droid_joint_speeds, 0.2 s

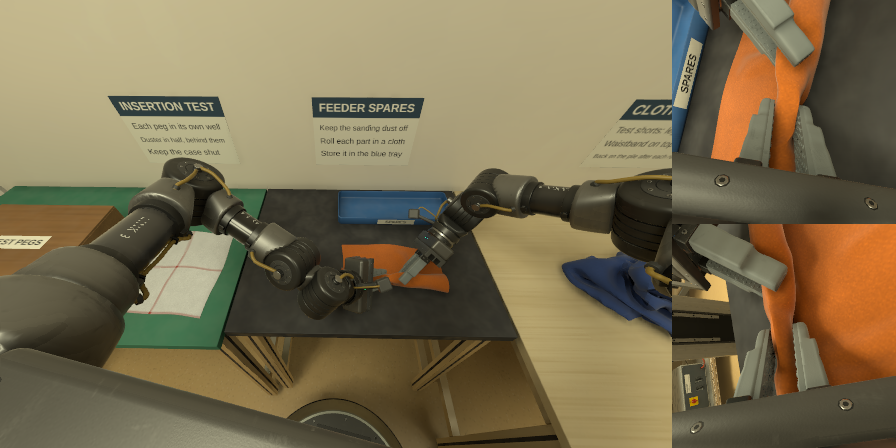R joints 89 19 -118 77 -46 55 73, 473 -81 32, -58 53 -62, 78 12 -62, 17. L joints 77 19 -117 125 -8 -66 47, 459 -26 30, 62 -52 -59, -73 -11 -67, 18. Torso joints 680. Camera 127 16 574, 66 14 -74, 21 -98 0

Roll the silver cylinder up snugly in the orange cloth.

[0.00, 0.00, 0.00, 0.00, 0.00, 0.00, 0.00, 0.89, 0.00, 0.00, -0.01, 0.00, 0.02, 0.00, -0.02, 0.89, 0.000]
